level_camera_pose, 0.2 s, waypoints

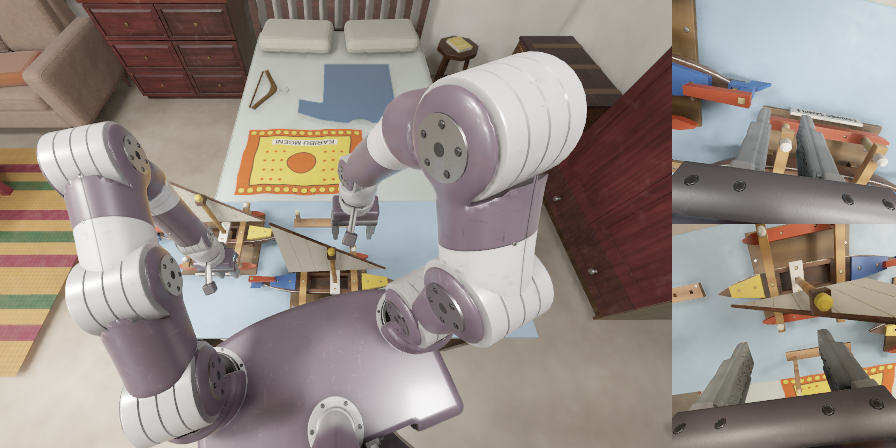R 40 582 312, -1 100 -1, -100 -1 -1, 70. L -311 755 271, 0 100 0, -100 0 -1, 30. Base. Head -18 60. Camera 914, 0 87 50, 100 0 0
R510645328499600499400499499070 L422689318500600500400500499030 B500500500 E500500

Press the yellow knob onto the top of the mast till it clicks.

R521645331500600500400500499073
